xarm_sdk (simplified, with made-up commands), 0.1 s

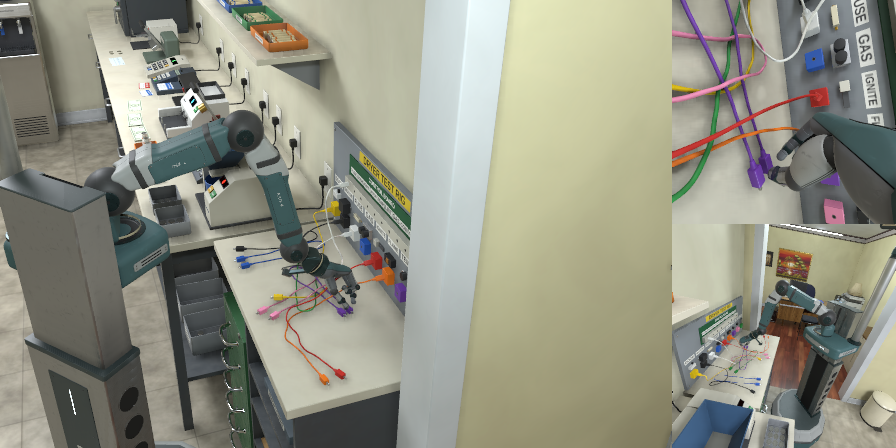R 449 -428 851, -11 -51 -86, 98 -21 0, 5, tips 15 33 124, 16 62 125, 7 44 75. Base. Camera -946 -1194 2007, 75 44 -50, 50 -86 0
arm.set_servo_cartesian([449.5, -427.9, 850.8, 179.8, 31.1, 77.8])
arm.set_gripper_position(44)
arm.move_thumb(15.2, 32.8, 124.5)
arm.move_index(15.7, 61.5, 125.1)
arm.move_middle(6.7, 44.0, 74.6)
base.move(0.0, 0.0, 0.0)

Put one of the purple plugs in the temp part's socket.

arm.set_servo_cartesian([450.5, -421.8, 844.4, 179.9, 31.0, 78.5])
arm.set_gripper_position(50)
arm.move_thumb(15.3, 32.5, 124.5)
arm.move_index(15.4, 61.7, 125.0)
arm.move_middle(6.6, 43.9, 74.7)
